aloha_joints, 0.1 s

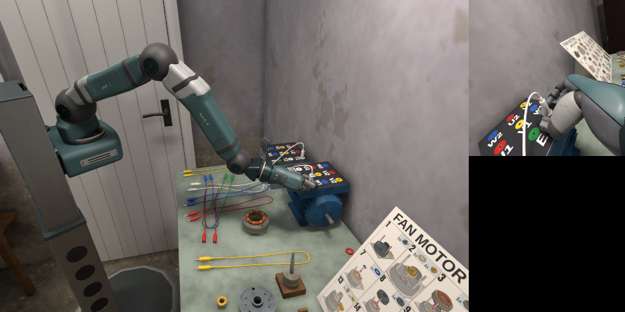R joints 55 60 90 -42 73, 520 -588 168, 88 -24 -41, -25 -97 3, 2, tips 21 34 107, 18 58 108, 7 45 63. Torso joints 754. Base. Camera -112 -968 657, 56 67 -49, 75 -66 -3
[0.956, 1.051, 1.567, -0.733, 1.283, 0.03, 0.021, 0.034, 0.107, 0.018, 0.058, 0.108, 0.007, 0.045, 0.063, 0.754, 0.000, 0.000, 0.000]

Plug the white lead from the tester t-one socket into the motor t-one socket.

[0.955, 1.055, 1.564, -0.732, 1.285, 0.09, 0.020, 0.030, 0.108, 0.017, 0.062, 0.108, 0.007, 0.045, 0.062, 0.754, 0.000, 0.000, 0.000]
